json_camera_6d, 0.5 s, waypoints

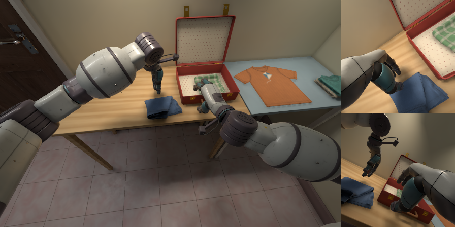R 126 -67 630, -19 1 98, -9 -100 -1, 71, tips 21 12 154, 30 104 155, 6 104 154. L -65 -132 734, 4 78 62, 14 61 -78, 26, tips 21 -34 153, 29 -81 154, 6 -81 154. Base. Head -6 54. Camera 599, 0 -59 -81
{"right": {"position": [0.126, -0.067, 0.630], "rotation": [-0.977, 0.092, -0.191, -0.091, -0.996, -0.012], "gripper": 0.071, "thumb": [0.021, 0.012, 0.154], "index": [0.030, 0.104, 0.155], "middle": [0.006, 0.104, 0.154]}, "left": {"position": [-0.065, -0.132, 0.734], "rotation": [0.989, -0.118, 0.087, 0.141, 0.610, -0.780], "gripper": 0.026, "thumb": [0.021, -0.034, 0.153], "index": [0.029, -0.081, 0.154], "middle": [0.006, -0.081, 0.154]}, "base": [0.000, 0.000, 0.000], "head": [-0.104, 0.942]}

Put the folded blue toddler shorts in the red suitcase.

{"right": {"position": [0.008, 0.027, 0.634], "rotation": [-0.961, 0.170, -0.219, -0.041, -0.868, -0.495], "gripper": 0.071, "thumb": [0.021, 0.012, 0.154], "index": [0.030, 0.104, 0.155], "middle": [0.006, 0.104, 0.154]}, "left": {"position": [-0.061, -0.112, 0.760], "rotation": [0.981, -0.155, 0.117, 0.186, 0.580, -0.793], "gripper": 0.026, "thumb": [0.021, -0.034, 0.153], "index": [0.029, -0.081, 0.154], "middle": [0.006, -0.081, 0.154]}, "base": [0.000, 0.000, 0.000], "head": [-0.105, 0.942]}
